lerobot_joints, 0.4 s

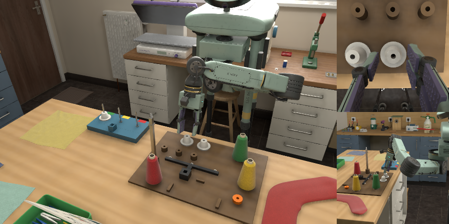R joints -68 102 61 133 78 96 -67, 602 -10 967, 30 -1 -95, -3 -100 0, 44. Torso joints 602. Base. Camera 1388 294 1576, -76 -37 -53, -42 91 -3
{"j1.pos": -67.8, "j2.pos": 101.6, "j3.pos": 61.1, "j4.pos": 133.1, "j5.pos": 78.0, "j6.pos": 95.7, "j7.pos": -67.2, "grip.pos": 36, "t1.pos": 601.7, "forward.pos": 0.0, "left.pos": 0.0, "turn_left.pos": 0.0}

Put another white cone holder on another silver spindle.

{"j1.pos": -68.3, "j2.pos": 100.0, "j3.pos": 64.6, "j4.pos": 135.7, "j5.pos": 81.4, "j6.pos": 93.7, "j7.pos": -68.2, "grip.pos": 36, "t1.pos": 601.7, "forward.pos": 0.1, "left.pos": -0.2, "turn_left.pos": 0.0}
